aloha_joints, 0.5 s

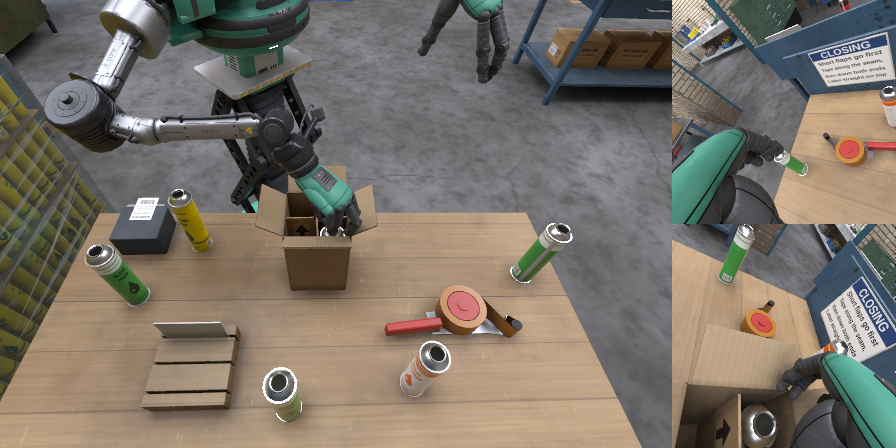R joints 42 61 -49 112 49 -62 32, 496 -226 249, 0 -1 -100, 97 25 0, 58, tips 16 10 125, 24 83 126, 6 83 126, -9 40 65, -21 39 59. L joints 91 12 -59 80 50 -101 54, 552 -7 521, 0 0 -100, -100 0 0, 96, tips 15 12 123, 21 -106 124, 4 -106 125, -13 -107 122, -28 -104 102. Torso joints 374. Base. Camera 783 -551 784, -40 47 -78, 73 68 3
[1.594, 0.210, -1.037, 1.396, 0.875, -1.766, 0.941, 1.00, 0.015, 0.012, 0.123, 0.021, -0.106, 0.124, 0.004, -0.106, 0.125, -0.013, -0.107, 0.122, -0.028, -0.104, 0.102, 0.729, 1.062, -0.847, 1.961, 0.862, -1.086, 0.554, 0.60, 0.016, 0.010, 0.125, 0.024, 0.083, 0.126, 0.006, 0.083, 0.126, -0.009, 0.040, 0.065, -0.021, 0.039, 0.059, 0.374, 0.000, 0.000, 0.000]

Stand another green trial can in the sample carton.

[1.597, 0.208, -1.037, 1.393, 0.875, -1.767, 0.940, 1.00, 0.015, 0.012, 0.123, 0.021, -0.106, 0.124, 0.004, -0.106, 0.125, -0.013, -0.107, 0.122, -0.028, -0.104, 0.102, 0.852, 1.103, -0.799, 1.942, 0.984, -1.195, 0.535, 0.71, 0.015, 0.005, 0.125, 0.024, 0.088, 0.126, 0.007, 0.089, 0.126, -0.009, 0.040, 0.066, -0.021, 0.040, 0.059, 0.374, 0.000, 0.000, 0.000]
